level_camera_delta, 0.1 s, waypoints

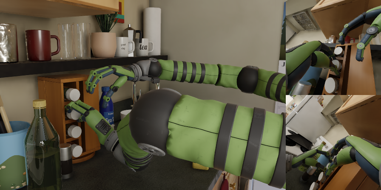R -145 158 857, -61 69 -38, -47 -71 -53, 65, tips 15 1 145, 23 81 144, 6 81 144. L -214 215 837, -75 0 66, 38 83 42, 37, tips 16 -18 147, 23 -69 144, 6 -69 144. Camera 388, 0 17 98, 100 0 0

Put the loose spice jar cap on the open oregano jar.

R500500499500501500501t500499500i500500500m500500500 L498504500483500516485t501481500i498515496m500508498
